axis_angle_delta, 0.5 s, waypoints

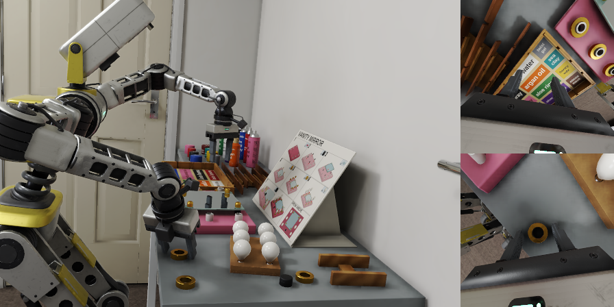R 311 -341 18, 24 41 -88, 86 -50 0, 58. L 499 229 122, 0 0 -100, -88 -47 0, 58. Base. Camera 205 -1303 430, 21 96 -18, 98 -19 8

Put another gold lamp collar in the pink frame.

right position: 0.0 0.3 1.3; rotation: -0.36 0.41 0.84 0.9; gripper: 3.2
left position: 0.0 0.0 0.0
base: 0.0 0.0 0.0
